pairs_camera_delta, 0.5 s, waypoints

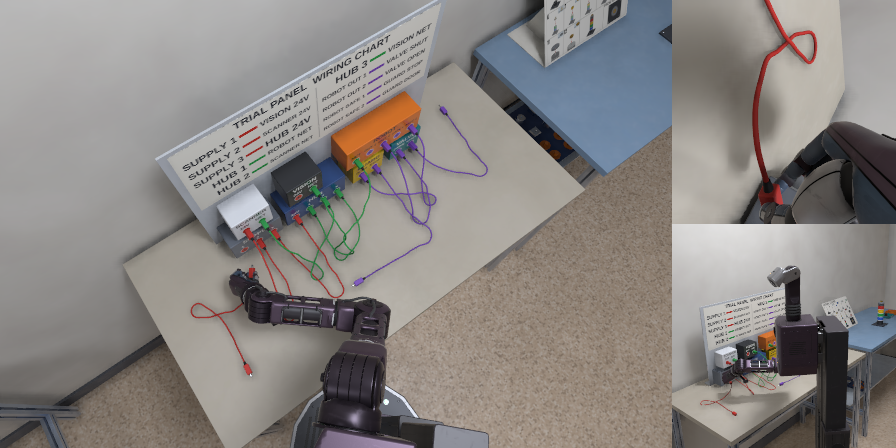R -239 142 1303, 16 -47 87, -96 14 26, 3, tips 13 27 104, 14 49 106, 6 37 53, -8 36 47, -18 35 43. Base. Camera 1322, -1 -38 -92

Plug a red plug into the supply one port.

position x=+4 y=-7 z=+2 rotation rx=+0.1 ry=+1.6 rz=-22.2 grip=-3 thumb thumb_x=+0 thumb_y=+12 thumb_z=-4 index index_x=+2 index_y=-13 index_z=-5 middle middle_x=+0 middle_y=+0 middle_z=+0 ring ring_x=+0 ring_y=+0 ring_z=+0 little little_x=+0 little_y=+0 little_z=+0 | base forward=+0 left=+0 turn_left=+0.0
